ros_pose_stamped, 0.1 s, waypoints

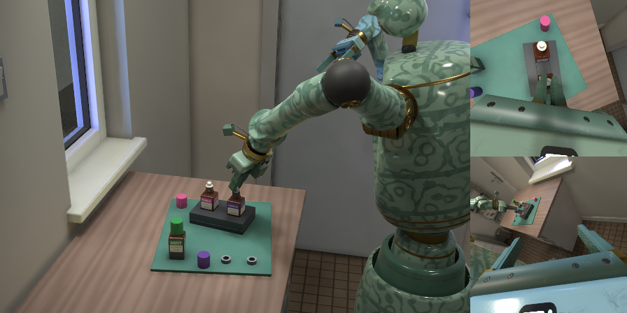R 411 -225 285, 37 78 -51, 71 -59 -39, 110. L 435 385 125, 46 -12 -88, -25 -97 0, 9. Base. Camera -186 1610 849, 41 -81 -43, -89 -46 1
right_pose: {position: {x: 0.4112, y: -0.2250, z: 0.2846}, orientation: {x: -0.821, y: -0.280, z: -0.347, w: 0.356}}
right_gripper: {position: 0.1100}
left_pose: {position: {x: 0.4350, y: 0.3854, z: 0.1250}, orientation: {x: 0.962, y: -0.123, z: 0.241, w: 0.032}}
left_gripper: {position: 0.0089}
base: {forward: 0.0000, left: 0.0000, turn_left: 0.000}

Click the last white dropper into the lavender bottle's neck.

right_pose: {position: {x: 0.4113, y: -0.2249, z: 0.2844}, orientation: {x: -0.821, y: -0.280, z: -0.347, w: 0.356}}
left_pose: {position: {x: 0.4348, y: 0.3860, z: 0.1142}, orientation: {x: 0.962, y: -0.121, z: 0.241, w: 0.034}}
left_gripper: {position: 0.0000}
base: {forward: -0.0001, left: 0.0001, turn_left: 0.000}
